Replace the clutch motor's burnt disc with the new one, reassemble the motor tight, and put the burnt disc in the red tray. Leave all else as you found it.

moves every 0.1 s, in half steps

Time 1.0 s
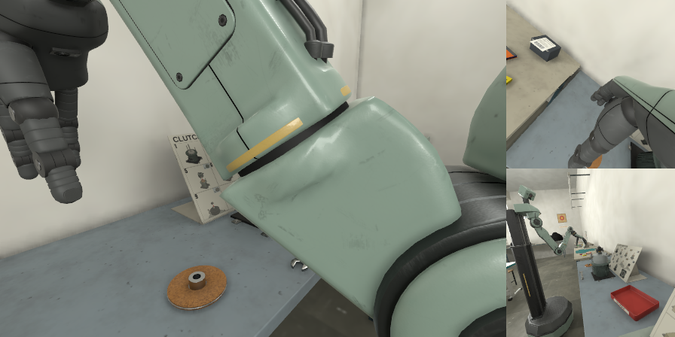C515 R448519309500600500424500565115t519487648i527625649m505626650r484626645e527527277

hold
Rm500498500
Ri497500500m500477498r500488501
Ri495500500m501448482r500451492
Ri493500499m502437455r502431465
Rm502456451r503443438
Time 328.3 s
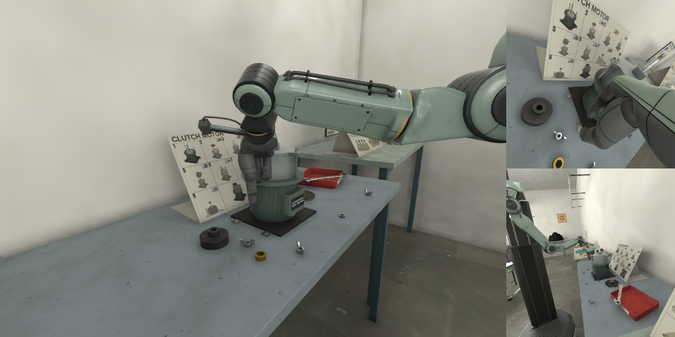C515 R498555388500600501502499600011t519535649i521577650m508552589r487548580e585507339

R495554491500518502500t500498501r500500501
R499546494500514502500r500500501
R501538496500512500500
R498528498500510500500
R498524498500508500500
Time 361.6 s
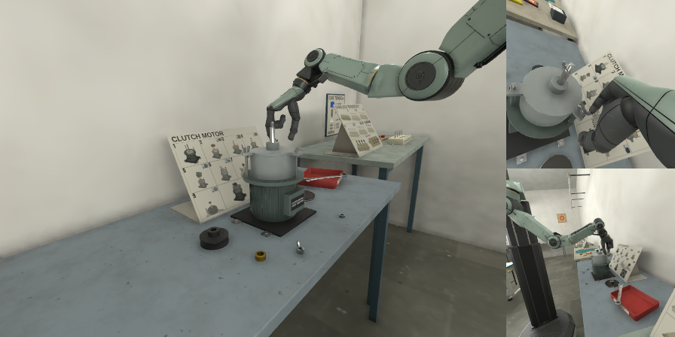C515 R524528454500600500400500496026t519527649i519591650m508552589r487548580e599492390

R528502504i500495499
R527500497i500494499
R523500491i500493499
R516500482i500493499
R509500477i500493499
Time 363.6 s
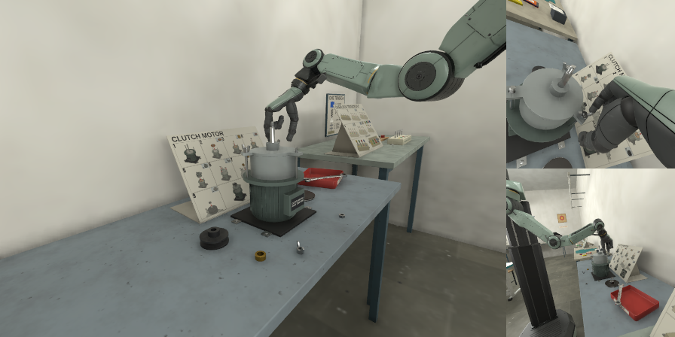C515 R523529454500600500400500496026t519527649i519592650m508552589r487548580e598492389

R526500516i499497500
R527500508i500495499
R524502501i500493499
R517502496i501491499
R515500492i501488499
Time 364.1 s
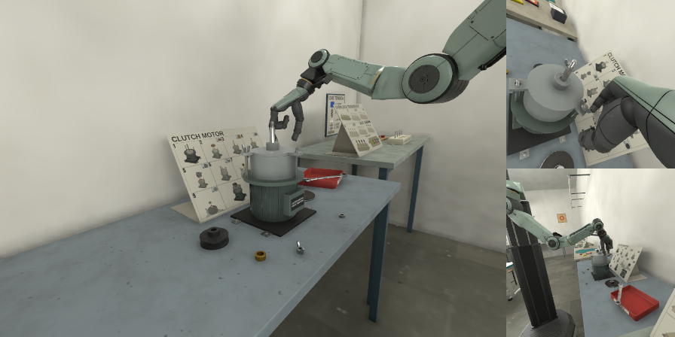C515 R528529455500600501400500496028t519527649i518594650m508552589r487548580e601494389

R516500488i501486499
R513502490i502485498
R511502491i502482498
Ri502481498
Ri502479497
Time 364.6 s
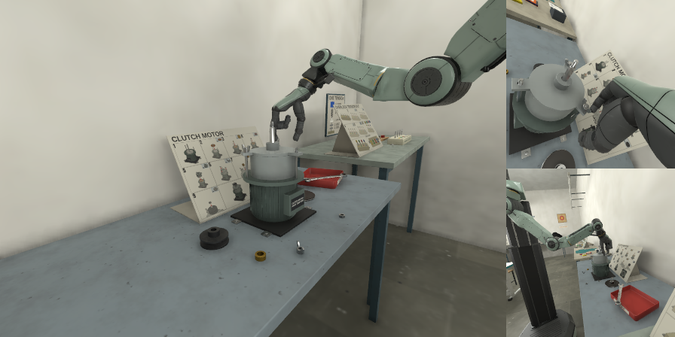C515 R529529454499600501400499497028t519527649i518594651m508552589r487548580e602495388

Ri503478497
Ri503477496
Ri503477496
Ri503476495
R511500493i502486498
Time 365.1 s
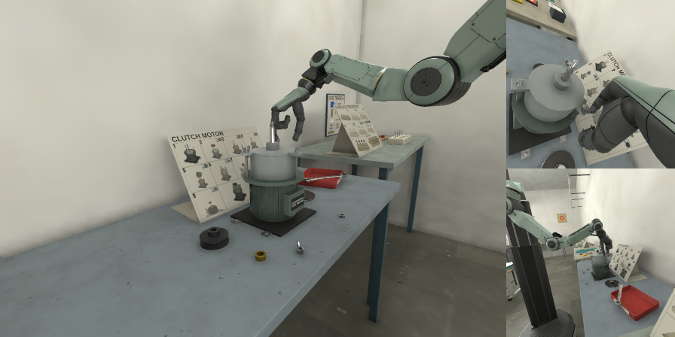C515 R528529454499600501400499497026t519526649i519591650m508552589r487548580e602495388

R502498498t500499500i501494499
R494494503t501508499i502488498m500500499r500500499
R493482505t502521495i504476495m500500497r500500497
R496472501t504534489i506465489m500500496r500500496
R501474492t503531488i505468488m500500496r500500496
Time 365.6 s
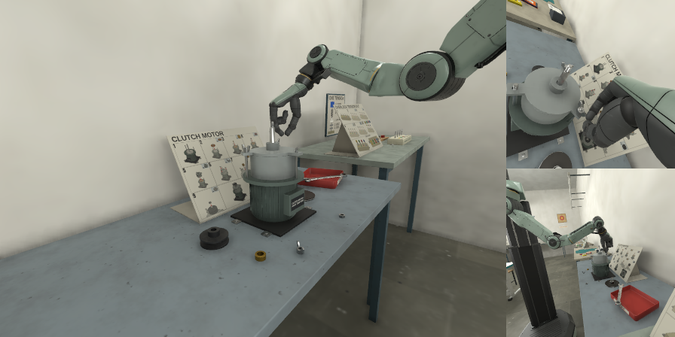C515 R527525455500600500400500497000t521550643i523564644m508552586r487548576e600492390

R504476484t498482505i497515505m500500503r500500503
R506478471i497519506m500500503
R508480455
R521488432m500500502
R533494414
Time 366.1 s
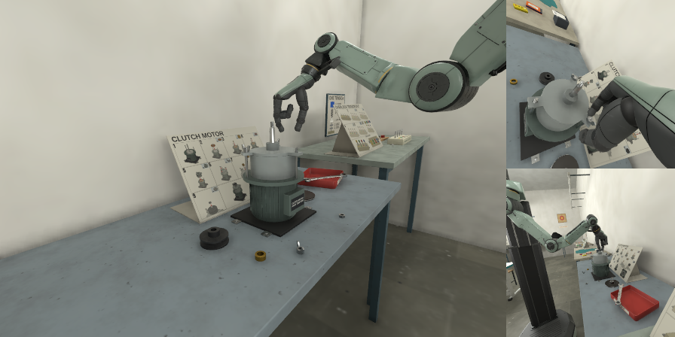C515 R530520442500600501400500497019t519530649i520583650m508552589r487548580e602498384

R549506401
R560522397
R562542397
R558558399
R541570400
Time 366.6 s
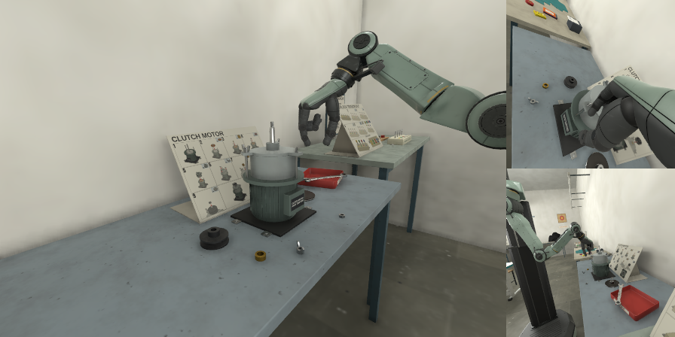C515 R545530414499600501400499497019t519529649i520583650m508552590r487548580e616514361

R523580402
R498588407
R475592416
R453592425
R438590435
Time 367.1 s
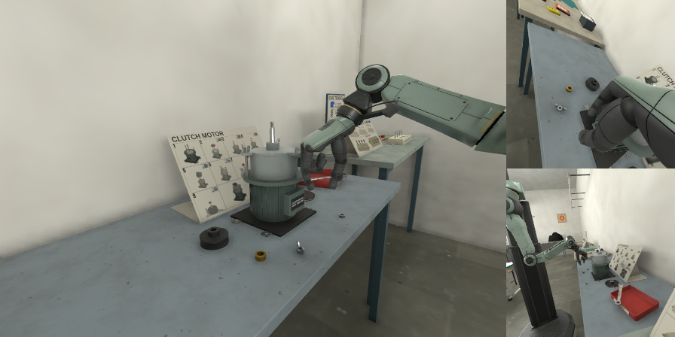C515 R539554390501600500400501496019t519529649i520583650m508552590r487548580e627521339

R431584445
R433576455
R448562469
R462546481
R477536491
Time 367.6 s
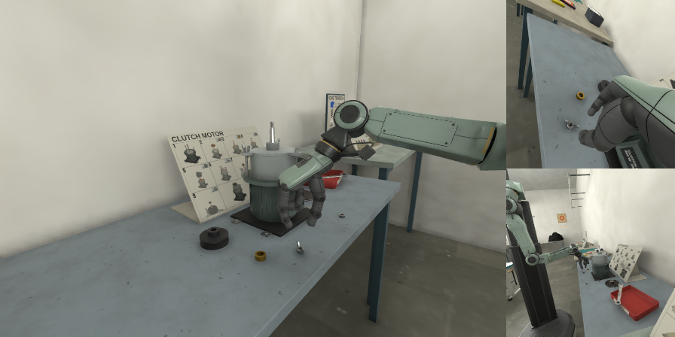C515 R525572381501600500400501496019t519529649i520583650m508552590r487548580e625521338

R490530497
R496520499
R498510500
hold
hold
Rt500501500
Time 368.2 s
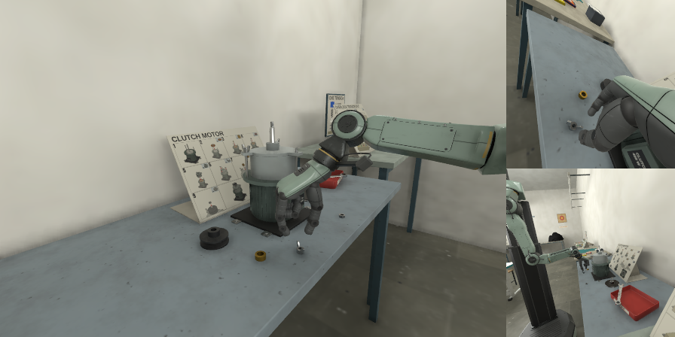C515 R524576381500600500400500496019t519529649i520583650m508552590r487548580e625521337

R500514500t500504500i500497500
R500528500500498500500t500505500i500496500
R502528500t500501500i499500500
R500520500500498500500t501509498i501491498m500500498r500500499
R500516500t500501500i500499500m499500500r500500501
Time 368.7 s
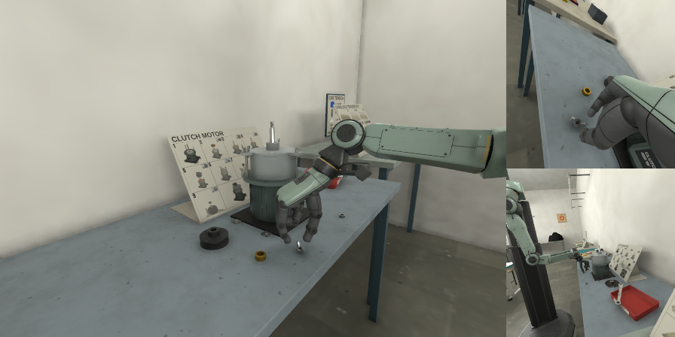C515 R524581381500600500400500495012t520535648i520579650m508552589r487548579e624521338

R500514500t500504499i500496499m499500500r500501500
R500508500t501512497i502488497m500500497r500501497
Rt500499500i500500501m500501500r500500499
Rt501505499i501495499m500500499r500500499
Rt499491502i498508502m500500502r500499502
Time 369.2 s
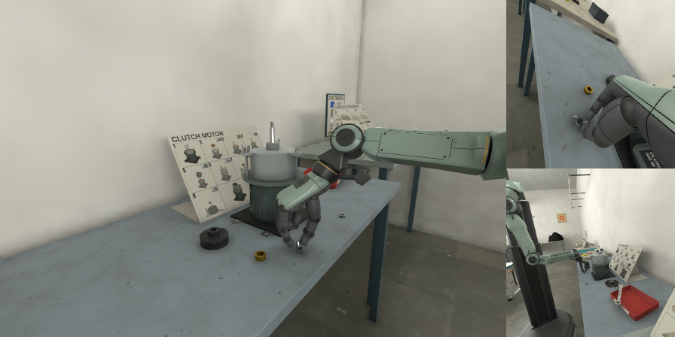C515 R524583381500600500400500495003t520541647i521572649m508552588r487549578e624521338

Rt499496502i499502501
Rt499499502i499500502
Rt500504500i500496500
Rt500506500i501494500
Rt500506500i501494500
